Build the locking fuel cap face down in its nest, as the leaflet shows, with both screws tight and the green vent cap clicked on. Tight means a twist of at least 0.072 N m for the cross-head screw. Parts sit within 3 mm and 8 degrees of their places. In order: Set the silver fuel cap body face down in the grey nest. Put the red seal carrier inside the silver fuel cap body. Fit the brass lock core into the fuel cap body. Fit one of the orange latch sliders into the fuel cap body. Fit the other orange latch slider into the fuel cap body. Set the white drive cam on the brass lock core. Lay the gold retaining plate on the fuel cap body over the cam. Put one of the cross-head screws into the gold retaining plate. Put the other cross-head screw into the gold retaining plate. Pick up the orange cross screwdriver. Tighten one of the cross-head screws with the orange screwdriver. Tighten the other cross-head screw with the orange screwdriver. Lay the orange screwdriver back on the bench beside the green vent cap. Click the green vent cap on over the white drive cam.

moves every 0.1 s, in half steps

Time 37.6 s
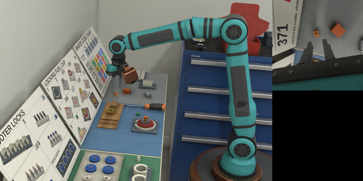C524 R486692687500600500590500544028

R503542499500498500500
R503556499
R501552498
R503532499
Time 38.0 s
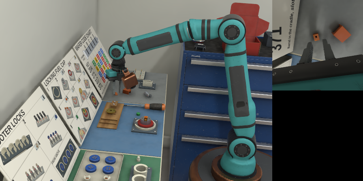C524 R486700687500600500589500545028

hold
hold
R503498499
hold
R501498498500500500472
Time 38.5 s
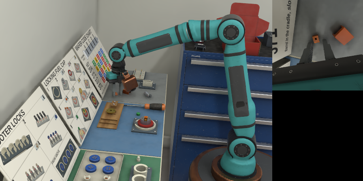C524 R486702687500600500589500545028

hold
hold
hold
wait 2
R508474484500504500500
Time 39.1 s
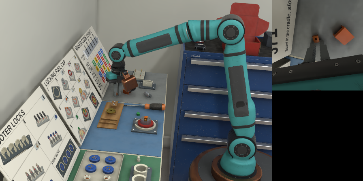C524 R486702687500600500589500545013

R515450467500508500500
R528432436502514501500
R538432409501518503500
R547446389500520500500
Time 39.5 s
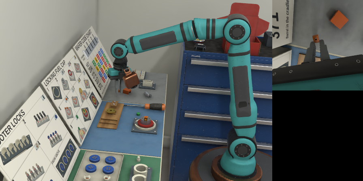C524 R489695680500600500592500540013

R550456378498522499500
R552468374498522499500
R553474372498524499500
R553480372497524501500
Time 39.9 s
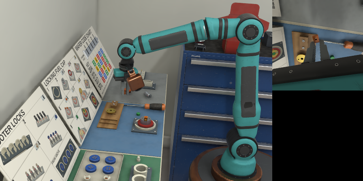C524 R498687658500600501597500526013

R554486370498524499500
R554492370498522499500
R554496370498522499500
R555500371497522501500
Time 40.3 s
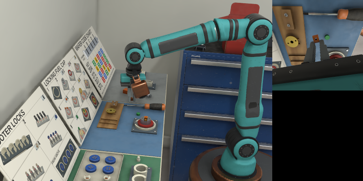C524 R507686636500600501599500512013

R554502373497524501500
R553508377498522499500
R549512384498520499500
R541516402498516499500
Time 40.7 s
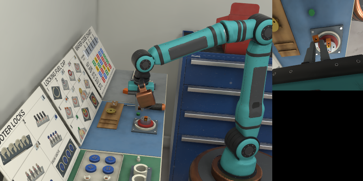C524 R514687618500600501600500501013

R533516420498514499500
R528518436498512499500
R523518445498510499500
R517512464
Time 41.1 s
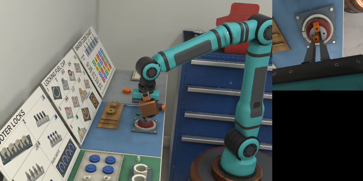C524 R520690604500600500600500492013

hold
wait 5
R501498503
hold
hold
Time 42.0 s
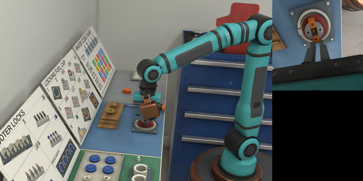C524 R521691600500600500600500491013

R501500503
R501502503
R501506503
R502508501
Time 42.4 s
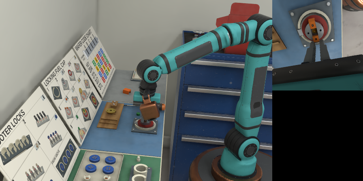C524 R521692601500600500600500491013

hold
hold
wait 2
R502504501
R502510501
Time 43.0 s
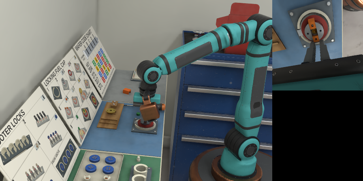C524 R521692601500600500600500491013

hold
hold
R502500501
hold
hold
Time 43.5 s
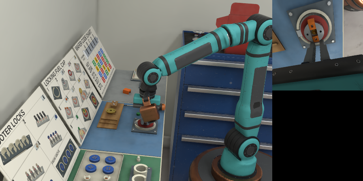C524 R521694601500600500600500491013

R502500501500500500511
hold
hold
hold
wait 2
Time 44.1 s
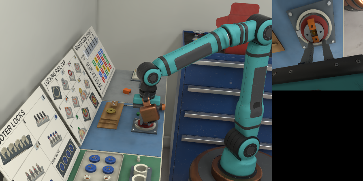C524 R521694601500600500600500491024

R500476491495506502500
R497456474485510504500
R494444442468522507500
R493450411454530509500
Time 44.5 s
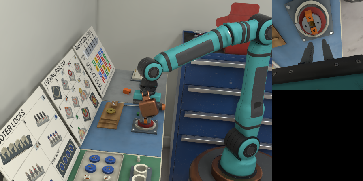C524 R521688595498599490599501483024

R489462380440540514500
R488472364433544520503
R488482355430546527500
R490490356432546532500
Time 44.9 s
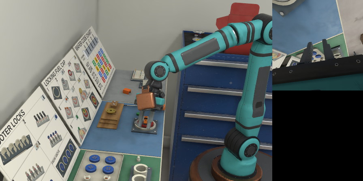C524 R518684572480588457591501459027

R491500359436546534500
R491508368442544535500
R492518388453536531500
R495524416466528526500
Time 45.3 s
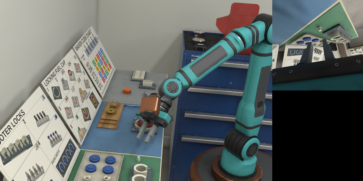C524 R517686550453565440579500438027

R498520453479518517500
hold
R502500496
R503496499499500502500
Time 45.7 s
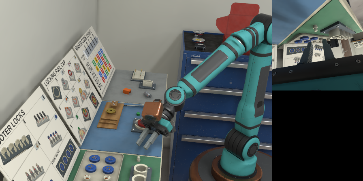C524 R516688546447559439575500434027

hold
R501500498
R493518492
R486538483
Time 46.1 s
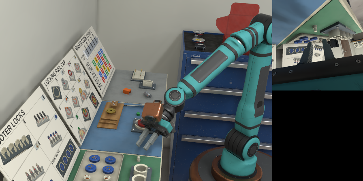C524 R516689545446559439575500434027

R484554482
R487554485
R494536495
hold
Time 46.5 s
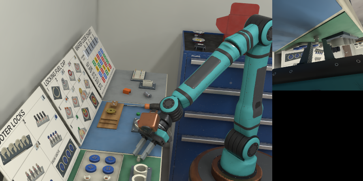C524 R514698543447559439575500434027

hold
R504498502
hold
hold
R501496503500500500473
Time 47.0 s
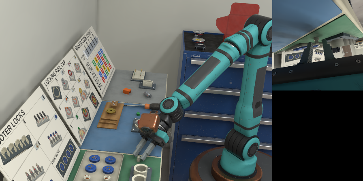C524 R514698542447559439575500434027

hold
hold
R502498501
hold
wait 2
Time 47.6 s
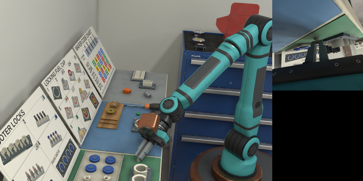C524 R514698543447559439575500434009

R502472505499502497500
R501444512496504494500
R503412526489508486500
R506396540484514477500
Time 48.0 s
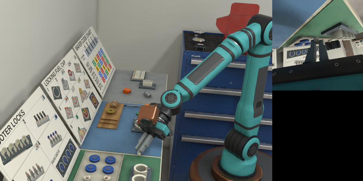C524 R514689545448559439573494432009

R508394559476520467500
R508400577468526459500
R510418593457530454500
R512436603452532451500
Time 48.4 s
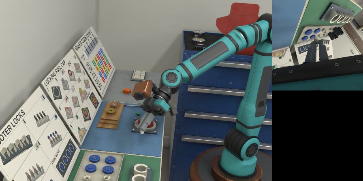C524 R515674558453559434557464426009

R516458609447534453500
R517474611446534455500
R519492610443534460500
R518504608444532465500
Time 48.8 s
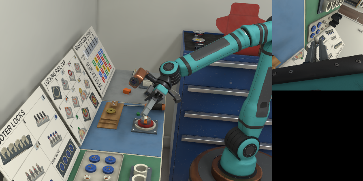C524 R517670574454550427532433433009

R516516593449528472500
R514522575459524479500
R508520545475514486500
hold
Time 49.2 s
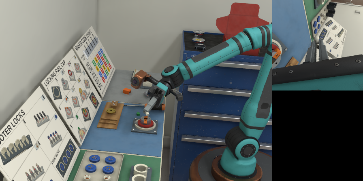C524 R520673588449537422513414450009

hold
hold
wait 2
R503498508514494509500
R502498519528488515500
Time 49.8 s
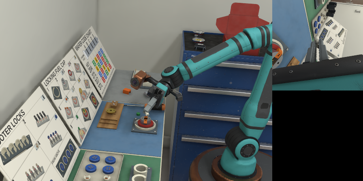C524 R520673588449537422512414451009

R502500529545480523500
R502504538555474530500
R502510543558472536500
R502512547560470541500
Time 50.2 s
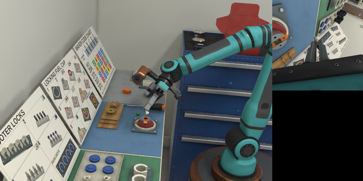C524 R520674594452551429533435431009

R504520548559470545500
R506526549555470548500
R507536547551470548500
R508542545546474548500
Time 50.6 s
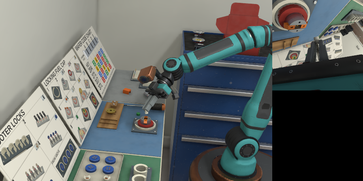C524 R520678602449559438559472424009

R506546538536478541500
R506546529526484530500
R503532517514490517500
hold
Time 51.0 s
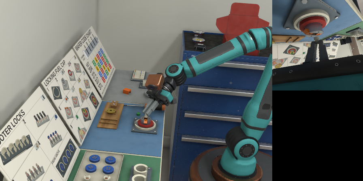C524 R521686608443559442570498429009

R501502503
hold
hold
R502500501501500498500
R502502501
